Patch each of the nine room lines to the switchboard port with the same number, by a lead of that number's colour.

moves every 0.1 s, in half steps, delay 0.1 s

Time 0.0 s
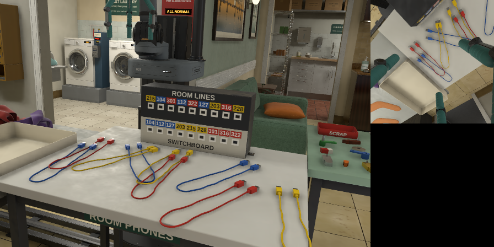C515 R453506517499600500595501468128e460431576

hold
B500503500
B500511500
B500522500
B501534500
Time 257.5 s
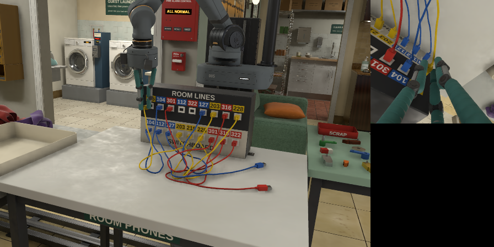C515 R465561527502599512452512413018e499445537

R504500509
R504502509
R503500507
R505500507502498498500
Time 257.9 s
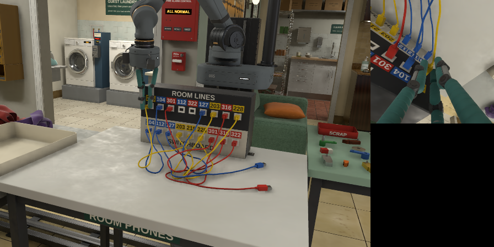C515 R466561529502599512454511412018e500444538

R504500509
R505500507
R500500500500500500500
R500500500
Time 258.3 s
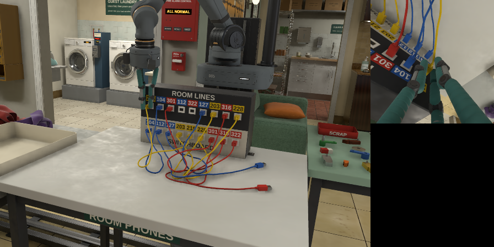C515 R466561529502599512455511412018e500444539

hold
hold
hold
hold
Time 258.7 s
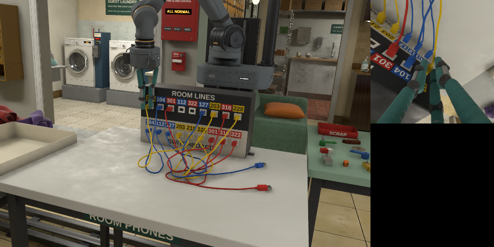C515 R466561529502599512455512412018e500444539

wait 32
R502500502
R505498505
R506498510500500498500
R508500512
R509500514502500498500
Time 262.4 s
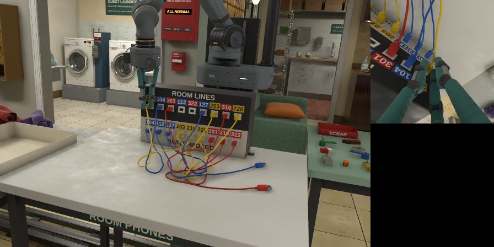C515 R466561530502599511455511411018e501443539

R509500516
R510500521
R511500525
R512500527
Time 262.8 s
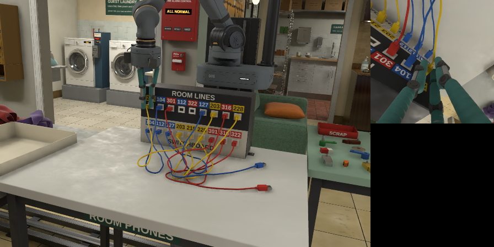C515 R467561530501599510456510411018e501443540

R513502532
R515502534
R516500530
R516500530
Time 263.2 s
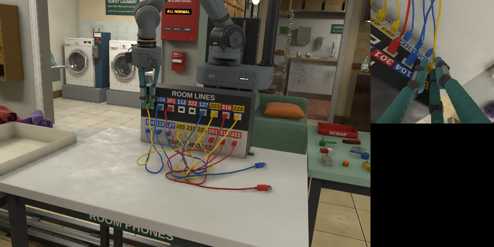C515 R467561531500600510456509411018e502442541

R515500532
R517500535
R503496507500500500500
hold
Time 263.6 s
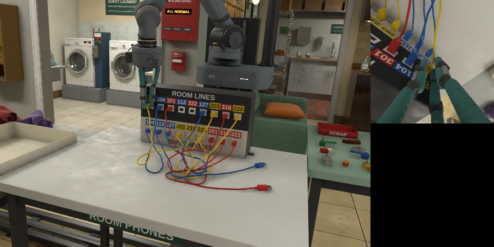C515 R467561532500600509456508411018e502442542

R501496504
hold
hold
hold
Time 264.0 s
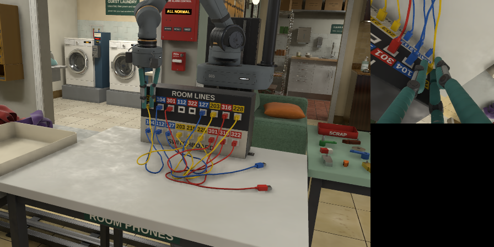C515 R467561532500600509456508411018e502442541

R498496498
R497496493
hold
hold
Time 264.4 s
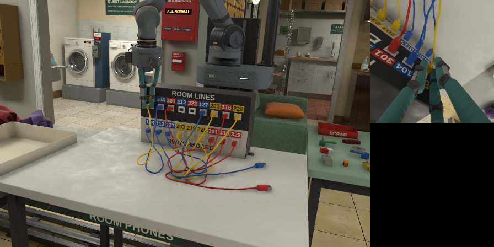C515 R467561532501600510456509411018e501443541

R497496493
hold
R500500498500500500500
hold
hold
hold
R500500500
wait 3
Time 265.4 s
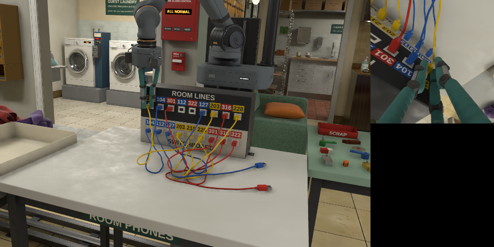C515 R467561532501599510456509411018e501443541

R500500500500500500510
R500500500500500500508
hold
hold
hold
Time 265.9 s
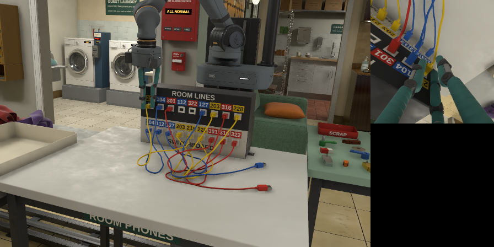C515 R467561532501599510456509411026e501443541

hold
R494478482498500502500
R494458464
R522458456
R560470454
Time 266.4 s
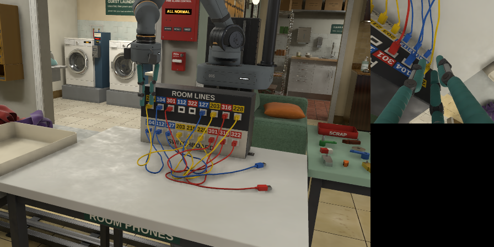C515 R467555527500600509456508411026e506440540

R586484456500504500500
R597494461500510500504
R603500464502516498500
R603502464502520498500
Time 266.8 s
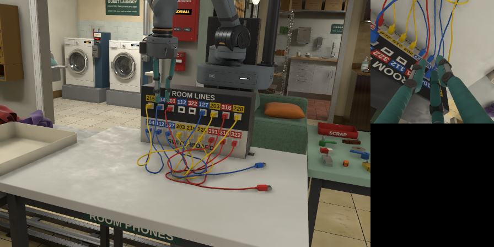C515 R485552517500600509451508413030e521438537

R603502464500524500500
R605500464500526498500
R602500466502526498500
R601502463502528498500
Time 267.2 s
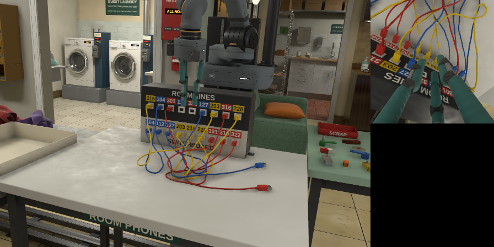C515 R505552510501599510438509422030e531437535

R601502463500530498500
R605500464500530498500
R602500466502530500500
R603502464502530500500
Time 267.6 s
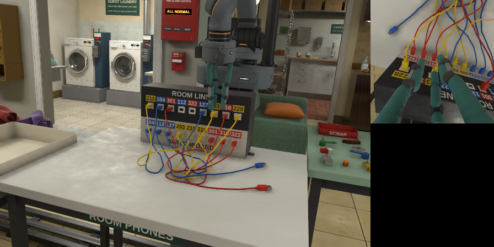C515 R528553502504599511422510438030e544438532

R601506461500528498500
R596516464500526498500
R580544471500524498500
R561574477500522500500
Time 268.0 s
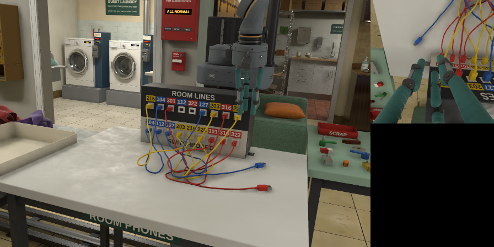C515 R550555494506599512411510456030e555441528

R532592487500518500500
R510598494498514498500
R497588497
R494574501
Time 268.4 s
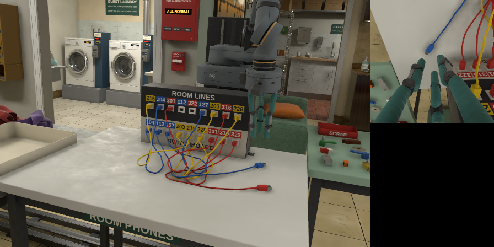C515 R559573491508599512406511469030e558452516

R496554499
R498538500498500502500
R498520500
hold
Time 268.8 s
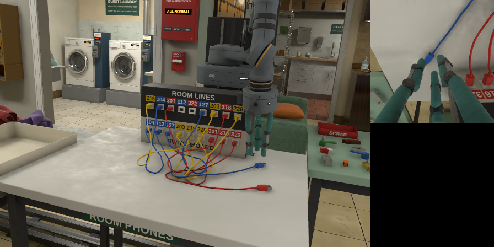C515 R559587491508599511405511470030e557461509

hold
hold
R500512502500512500500
R498524502502522498500
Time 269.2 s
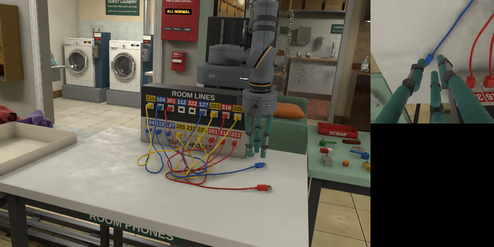C515 R558587490508599510405510471030e557461508

R498528500502524498500
R498526498502520500500
R500522500500512500500
R500518500
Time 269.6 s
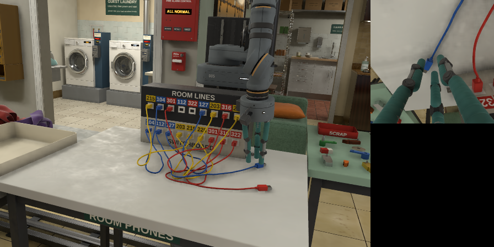C515 R558593491510599511402511486030e555465506

R500516500
R500512500
R500506500
R500502500500498500480
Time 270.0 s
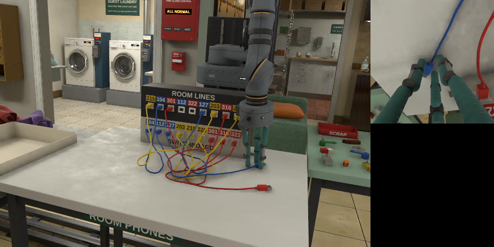C515 R558596491510599510401512487030e555468505

R500500500500496500500
R500500500500494500500
R500500500500494500500
hold
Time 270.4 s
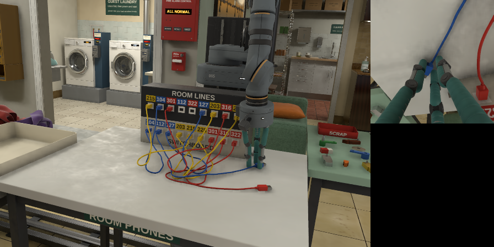C515 R558596491510599511402511485022e555468505

hold
hold
hold
hold
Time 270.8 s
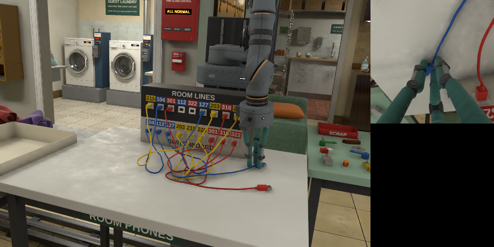C515 R558596491510599511402511483019e555468504

hold
R500478500
R502452500
R502426500500494500500
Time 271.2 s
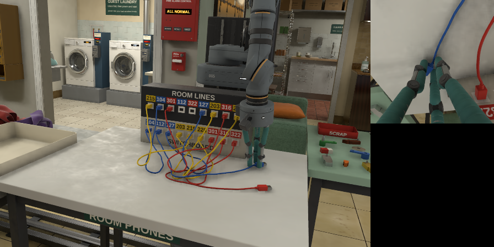C515 R558594490510599510402511483019e555467505

R500410500500486500500
R500402500502478498500
R500400500502474498500
R493400503500472498500
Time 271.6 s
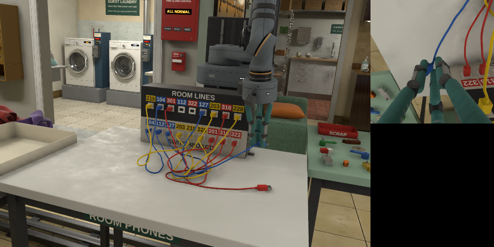C515 R558576491509599511404511474019e557453514

R482404508500468498500
R455422518500466498500
R429446525502464500500
R413472530502464498500
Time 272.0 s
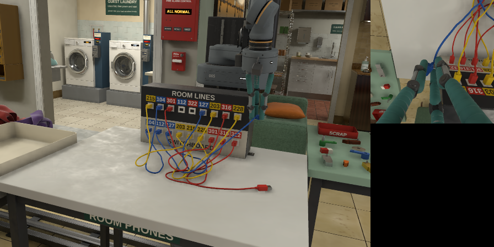C515 R551554493506599512414512450019e554440528

R407490532502466498500e458492515
R402498535500466500500
R402498535500468502500
R404500534500470500500
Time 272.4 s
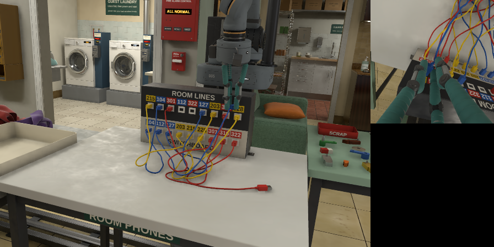C515 R533552500505599513429513431019e546439531

R402500533500474500500
R402500535500480500500
R404500536500484502500
R409504533
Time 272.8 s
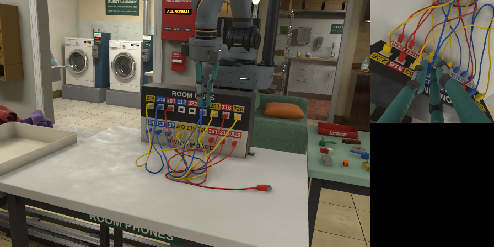C515 R509552508502599513445513418019e531438534

R415512530
R442528522
R468542513
R489540512
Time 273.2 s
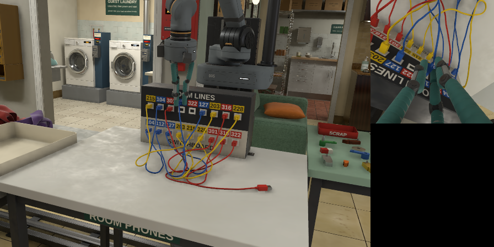C515 R494556514502599513446512417019e520440532

R502528511
R505514507
hold
hold
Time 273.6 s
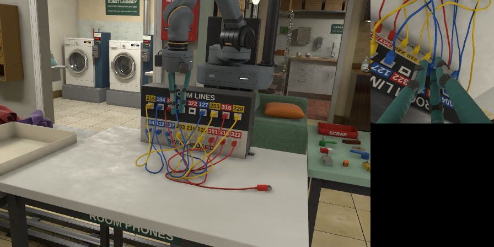C515 R493561516501599513446512416019e519442532

hold
hold
hold
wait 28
R502500502500498500500
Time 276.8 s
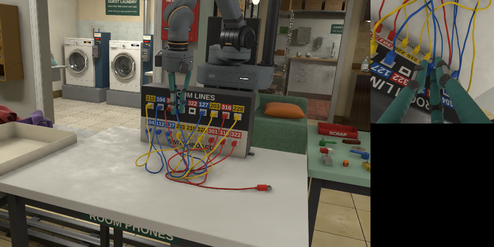C515 R493561516501599513446512417019e519442532

R501502506500494498500
R502502511500494498500
R502500511
R504500511500498500500
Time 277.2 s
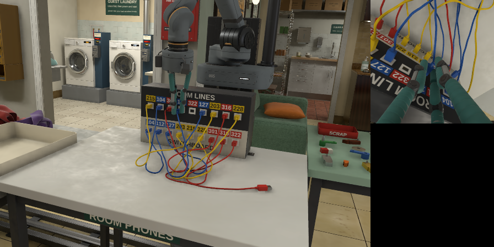C515 R494562518502599513449513415019e519441532

R506500512
R504500511500496500500
R506500512
R507500514502498500500
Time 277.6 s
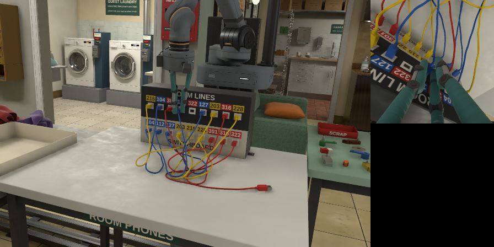C515 R494562520501599513451512414019e520440534

R509500516
R510500521
R511500525
R512500527
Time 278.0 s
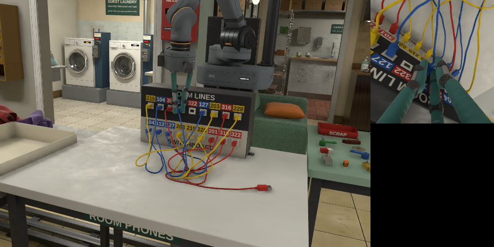C515 R495562521500599512452510413018e521440535

R512500527
R514500530
R515500534
R515500534
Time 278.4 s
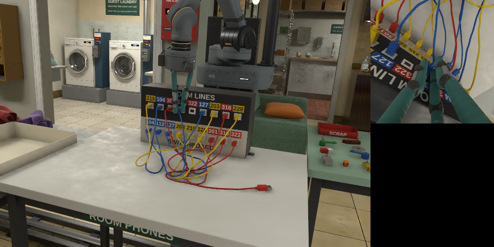C515 R495561521499599511452509413018e521439536

R517500535
R515500532
R517500535
R516500537
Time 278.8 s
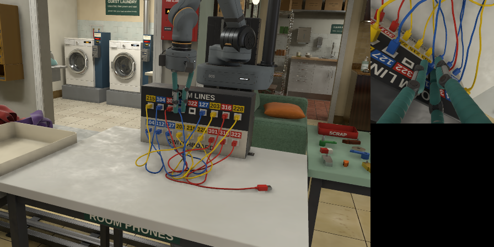C515 R495562522499599510452509413018e522439537

R502496509500500500500
hold
hold
hold
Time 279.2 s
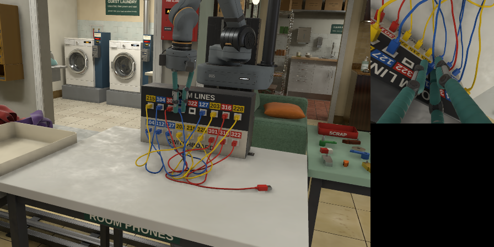C515 R495561522499600509452507412018e521439537

hold
hold
R500496502
R498496498
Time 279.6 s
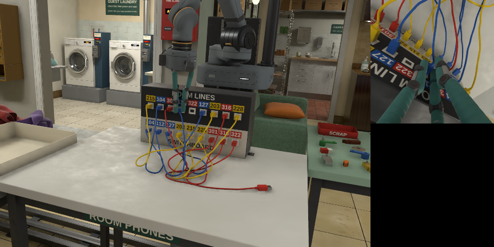C515 R495561522499600509452508413018e521439537

R497496495
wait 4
R500500500500500500500
hold
hold
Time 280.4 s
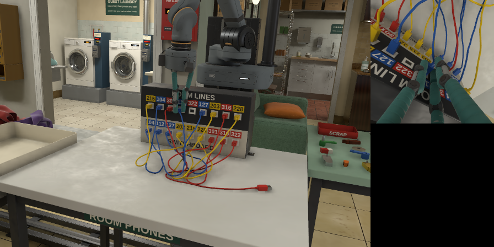C515 R495562522500599511452509413018e521439536

hold
R500500500500500500510
R500500500500500500508
hold
hold
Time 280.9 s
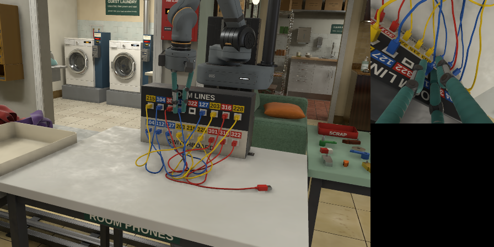C515 R495562522500599511452509413027e521439536

hold
hold
R497482485500500502500
R497466467
R514466448500504500500
